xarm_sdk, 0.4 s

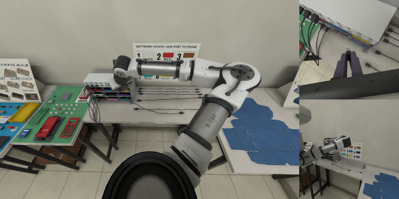R 701 171 195, 38 32 -87, 64 -77 -1, 11. Base. Head 0 49. Camera 248 0 619, 66 0 -75, 0 -100 0
arm.set_servo_cartesian([701.3, 170.6, 195.2, -179.6, -29.9, 39.7])
arm.set_gripper_position(83)
base.move(0.0, 0.0, 0.0)
head.move(-0.1, 48.7)

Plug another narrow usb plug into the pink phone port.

arm.set_servo_cartesian([715.3, 238.6, 100.1, -180.0, -30.2, 15.6])
arm.set_gripper_position(0)
head.move(-0.2, 48.7)
